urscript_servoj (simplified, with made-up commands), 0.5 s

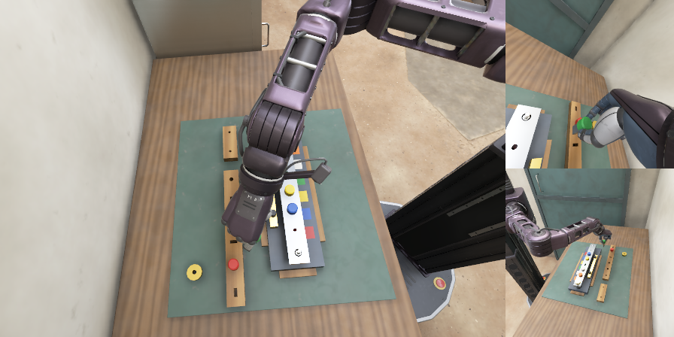R joints 96 68 -103 102 86 -44 6, 522 -264 140, 1 0 -100, 87 49 1, 8, tips 13 26 104, 13 55 105, 5 37 54, -8 34 48, -18 34 43. Torso joints 697. Base. Camera 574 -166 599, -24 -40 -89, -82 56 -3
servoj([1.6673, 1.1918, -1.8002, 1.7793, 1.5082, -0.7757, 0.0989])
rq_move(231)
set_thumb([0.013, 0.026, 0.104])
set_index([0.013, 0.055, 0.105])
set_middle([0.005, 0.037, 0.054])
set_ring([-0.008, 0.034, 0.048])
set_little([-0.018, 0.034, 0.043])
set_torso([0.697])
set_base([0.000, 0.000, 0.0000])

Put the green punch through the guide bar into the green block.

servoj([1.6552, 1.5953, -1.7641, 2.0530, 1.5605, -0.8287, -0.0754])
rq_move(255)
set_thumb([0.014, 0.037, 0.101])
set_index([0.015, 0.044, 0.102])
set_middle([0.005, 0.038, 0.053])
set_ring([-0.008, 0.036, 0.047])
set_little([-0.017, 0.034, 0.043])
set_base([0.000, 0.000, 0.0002])
